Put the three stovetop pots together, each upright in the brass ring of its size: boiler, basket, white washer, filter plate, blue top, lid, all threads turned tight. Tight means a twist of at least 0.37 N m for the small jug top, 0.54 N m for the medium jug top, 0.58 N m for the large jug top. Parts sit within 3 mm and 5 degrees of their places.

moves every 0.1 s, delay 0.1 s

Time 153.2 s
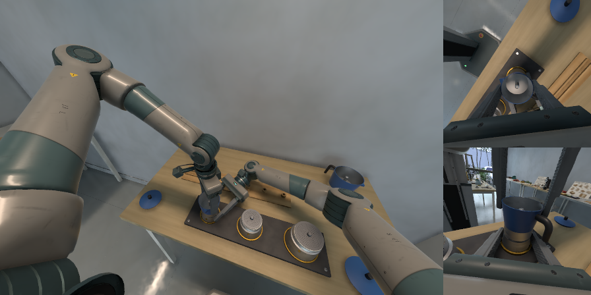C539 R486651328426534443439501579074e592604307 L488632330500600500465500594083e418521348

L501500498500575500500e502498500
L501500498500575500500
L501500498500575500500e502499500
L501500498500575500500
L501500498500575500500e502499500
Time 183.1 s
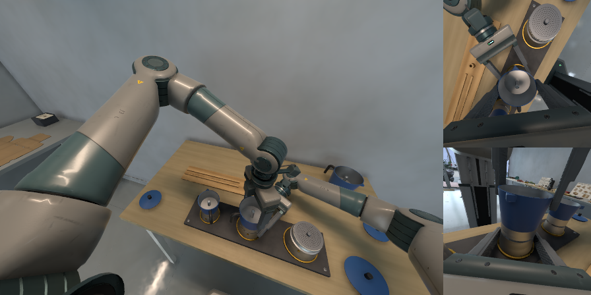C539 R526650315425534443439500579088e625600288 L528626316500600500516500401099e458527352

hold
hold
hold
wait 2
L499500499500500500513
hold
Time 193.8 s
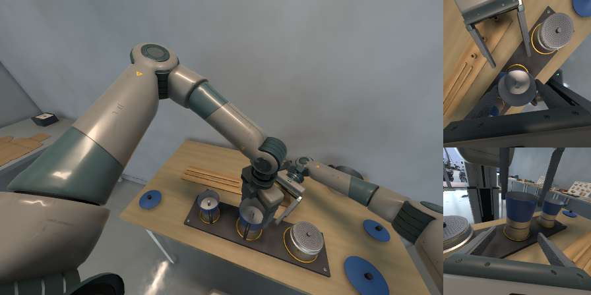C539 R543642327426537444440502580114e627594290 L528626316500600500546500411098e459520350

R560485522501507476500e520455499
R565485522501509473500e520453498
R566486523502510473500e517456497
R567486523502511473500e515459495
R568486523503512473500e513460495
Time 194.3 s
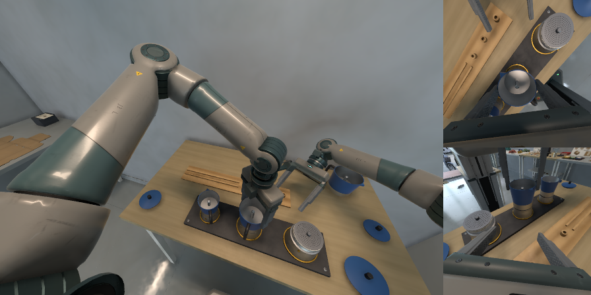C539 R569637336437562453454519587114e635577289 L528626316500600500546500411098e459520350

R568486523504513473500
R569485524505514474500
R568486524505515475500
R569486525506515475500
R569487525507516476500
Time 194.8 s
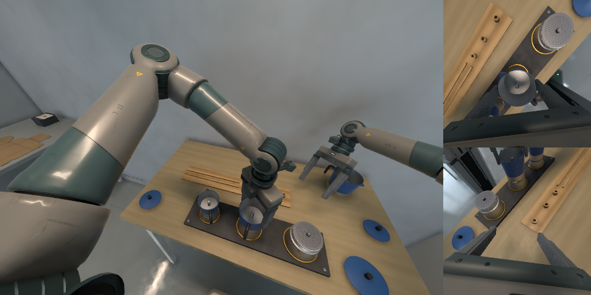C539 R598632346456584467481527594114e641562286 L528626316500600500546500411098e459521350

R570487525508516476500
R571489525509517477500e504478495
R571490525510518477500e503478496
R570492525511518478500
R566496524511517480500
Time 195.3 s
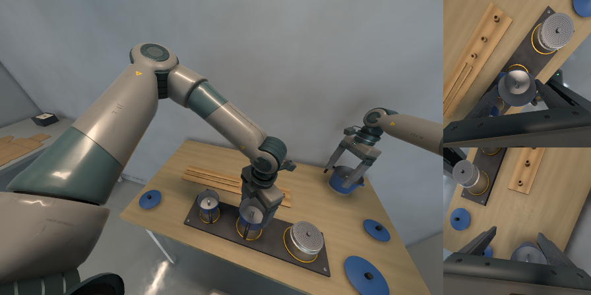C539 R627627357480597486512517598114e644551282 L528625316500600500546500411098e459520350

R560502522511516482500
R544509516508512487500
R528514510506507491500
R512512504
hold
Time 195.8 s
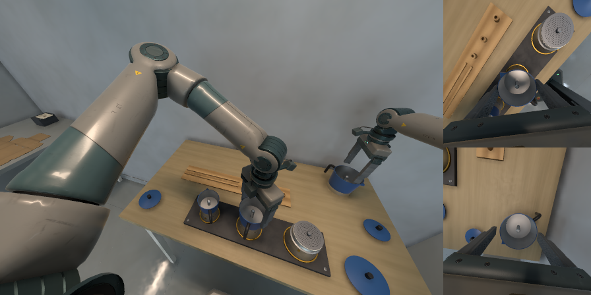C539 R648629365499600499532501595114e645548280 L528625316500600500546500411098e459520350

R499501500
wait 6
R498498499
hold
hold
R498498499500501500514
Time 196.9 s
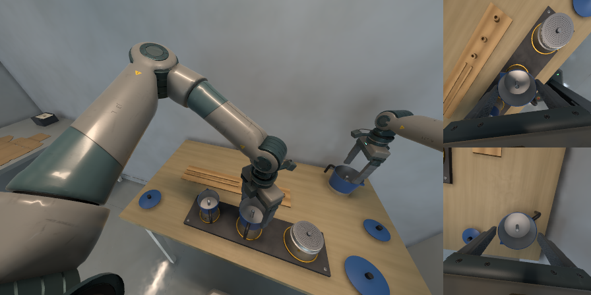C539 R648630365500600500532500595114e645549280 L528625316500600500546500411098e459520349

hold
hold
hold
R499502500
R499509500
R498515499
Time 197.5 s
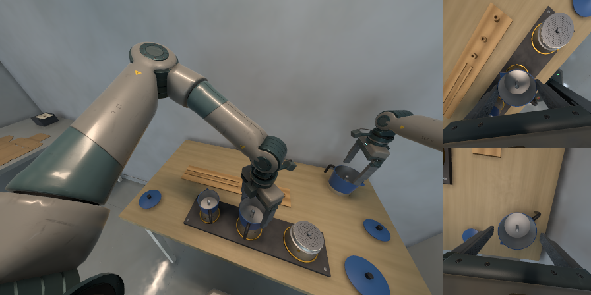C539 R648630365500600500533500595128e645549280 L528625316500600500546500411098e459520350

R498517499
R498515499
R499512499
R499508499
R499504499
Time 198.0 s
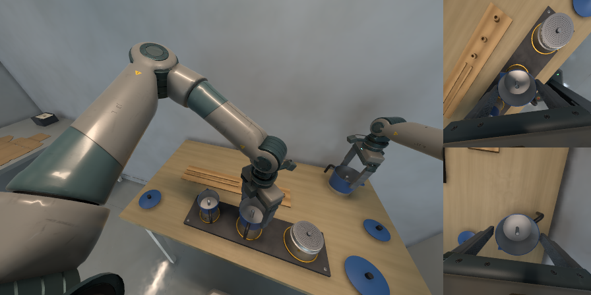C539 R648637365500600500533500595128e645553281 L528625316500600500546500411098e459520349

hold
hold
hold
R499498499500500500478 L499499499500500500530
hold
